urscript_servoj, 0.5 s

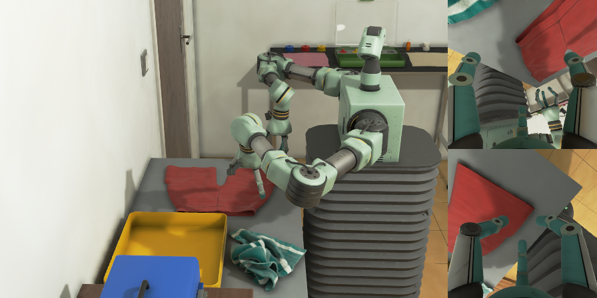R joints 95 35 -94 142 -127 106 74, 327 -127 890, 8 -1 -100, -100 0 -8, 53, tips 0 -35 147, 30 17 147, -30 17 147. L joints 89 59 -75 118 -98 100 18, 399 199 974, -8 -43 -90, 98 -20 0, 142, tips 0 82 147, 71 -41 147, -71 -41 147. Torso joints 296. Base. Camera 342 1838 1891, 8 -89 -45, -100 -8 -2
servoj([1.6611, 0.6059, -1.6486, 2.4808, -2.2101, 1.8475, 1.2920]) # right
rq_move(159) # right
set_thumb([0.000, -0.035, 0.147]) # right
set_index([0.030, 0.017, 0.147]) # right
set_middle([-0.030, 0.017, 0.147]) # right
servoj([1.5494, 1.0381, -1.3025, 2.0656, -1.7065, 1.7460, 0.3173]) # left
rq_move(0) # left
set_thumb([0.000, 0.082, 0.147]) # left
set_index([0.071, -0.041, 0.147]) # left
set_middle([-0.071, -0.041, 0.147]) # left
set_torso([0.296])
set_base([0.000, 0.000, 0.0000])

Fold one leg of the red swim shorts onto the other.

servoj([1.6644, 0.6063, -1.6452, 2.4814, -2.2060, 1.8485, 1.2913]) # right
rq_move(160) # right
set_thumb([0.000, -0.036, 0.147]) # right
servoj([1.8521, 0.8036, -1.5536, 2.1086, -1.8045, 1.8007, 0.6623]) # left
set_torso([0.295])
set_base([0.000, 0.000, -0.0002])
